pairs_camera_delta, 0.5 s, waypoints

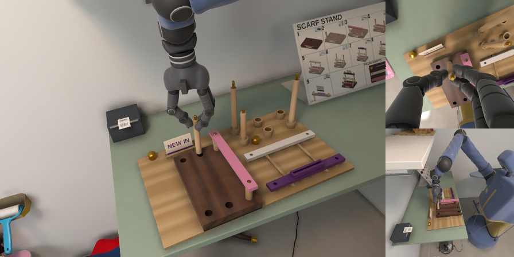R 3 -21 730, 14 74 65, 99 -5 -16, 4, tips 0 -14 176, 15 14 178, -15 12 178. Base. Camera 607, -12 -78 -62

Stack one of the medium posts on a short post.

position x=-1 y=+6 z=+6 rotation rx=+0.0 ry=+0.9 rz=-1.2 grip=-4 thumb thumb_x=+0 thumb_y=+6 thumb_z=-3 index index_x=+0 index_y=-6 index_z=-2 middle middle_x=+0 middle_y=-5 middle_z=-2 | base forward=+0 left=+0 turn_left=+0.0
